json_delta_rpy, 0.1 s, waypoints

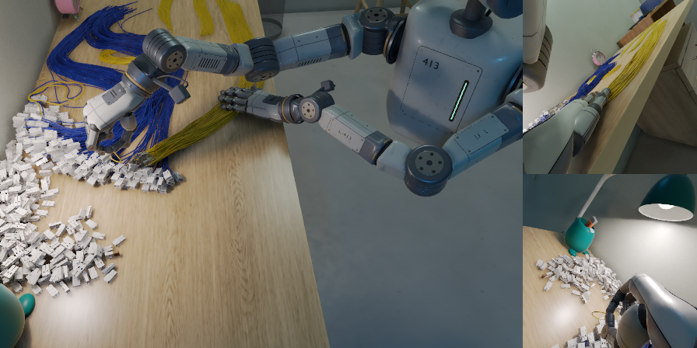R 650 -406 811, 25 -8 -97, 93 -28 26, 0, tips 17 37 106, 20 47 107, 7 45 63, -10 43 56, -22 42 51. L 276 -357 662, 4 -39 -92, -6 92 -39, 30, tips 56 -104 74, 27 -143 97, 4 -153 102, -17 -145 98, -40 -122 87. Camera 936 192 1418, -52 -42 -74, -63 78 0

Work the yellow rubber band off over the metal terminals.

{"right": {"position": {"x": 0.3, "y": -0.5, "z": -0.6}, "thumb": {"thumb_x": 1.7, "thumb_y": 6.6, "thumb_z": -2.9}, "index": {"index_x": 1.4, "index_y": -5.0, "index_z": -3.9}, "middle": {"middle_x": -0.1, "middle_y": -0.3, "middle_z": 0.2}, "ring": {"ring_x": -0.1, "ring_y": 0.2, "ring_z": -0.3}, "little": {"little_x": 0.6, "little_y": -1.0, "little_z": 0.8}}, "left": {"position": {"x": -1.8, "y": 0.9, "z": -5.8}, "rotation": {"roll": 1.3, "pitch": 0.2, "yaw": -0.2}, "grip": 0.32, "thumb": {"thumb_x": 2.5, "thumb_y": 1.1, "thumb_z": 0.3}, "index": {"index_x": 1.0, "index_y": 1.5, "index_z": 1.1}, "middle": {"middle_x": -0.1, "middle_y": 0.1, "middle_z": 0.1}, "ring": {"ring_x": -1.2, "ring_y": -5.4, "ring_z": -9.5}, "little": {"little_x": -0.1, "little_y": 1.0, "little_z": -2.0}}}
